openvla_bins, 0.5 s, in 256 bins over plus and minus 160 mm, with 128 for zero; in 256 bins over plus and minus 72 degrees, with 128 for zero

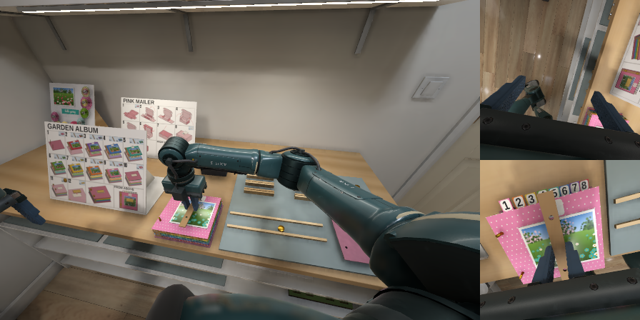R -156 148 516, 1 80 60, 98 10 -16, 19. L -424 156 278, -16 76 63, 18 -60 78, 108. Base. Camera 511, 0 -80 -61

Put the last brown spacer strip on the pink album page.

101 124 129 128 128 128 0 128 128 128 128 128 128 250 128 128 128
